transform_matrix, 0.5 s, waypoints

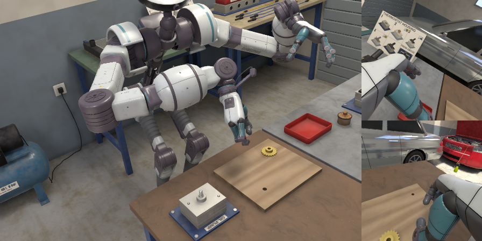R 761 -56 109, 30 23 -92, 67 -74 4, 22, tips 24 29 133, 25 88 135, 9 54 93. L 686 309 272, 46 -65 -61, -76 -64 11, 119, tips 21 13 152, 30 -130 154, 6 -130 154. Camera 1495 -694 810, -75 39 -53, 52 85 -11
right matrix: 0.678 0.669 0.305 0.761 0.630 -0.742 0.228 -0.056 0.379 0.037 -0.925 0.109; gripper: 0.022; thumb: 0.024 0.029 0.133; index: 0.025 0.088 0.135; middle: 0.009 0.054 0.093
left matrix: 0.468 -0.756 0.459 0.686 -0.408 -0.645 -0.646 0.309 0.784 0.115 -0.610 0.272; gripper: 0.119; thumb: 0.021 0.013 0.152; index: 0.030 -0.130 0.154; middle: 0.006 -0.130 0.154

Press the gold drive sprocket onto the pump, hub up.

right matrix: 0.660 0.690 0.296 0.759 0.650 -0.723 0.234 0.024 0.375 0.038 -0.926 0.055; index: 0.025 0.087 0.135
left matrix: 0.467 -0.756 0.458 0.686 -0.407 -0.644 -0.647 0.308 0.785 0.116 -0.609 0.272
